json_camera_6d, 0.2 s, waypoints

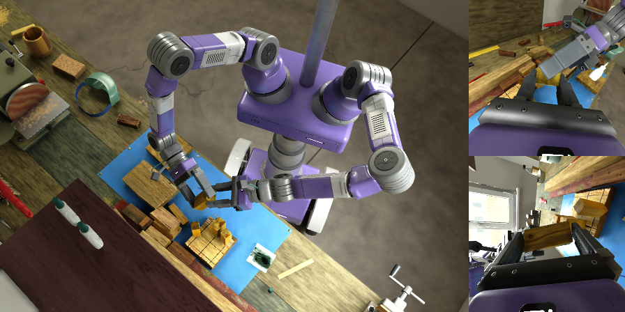R -99 130 1329, 55 83 -3, -52 37 77, 94. L -68 123 1314, -93 14 34, 4 -88 48, 41. Camera 1424, 2 -45 -89
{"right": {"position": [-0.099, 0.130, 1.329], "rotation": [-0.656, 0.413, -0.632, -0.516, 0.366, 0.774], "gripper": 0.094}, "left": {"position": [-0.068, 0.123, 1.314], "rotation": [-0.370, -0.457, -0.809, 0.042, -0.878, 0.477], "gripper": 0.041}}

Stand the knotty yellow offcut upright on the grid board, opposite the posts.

{"right": {"position": [-0.104, 0.120, 1.330], "rotation": [-0.656, 0.412, -0.632, -0.516, 0.365, 0.775], "gripper": 0.094}, "left": {"position": [-0.068, 0.123, 1.313], "rotation": [-0.368, -0.458, -0.809, 0.043, -0.877, 0.478], "gripper": 0.033}}
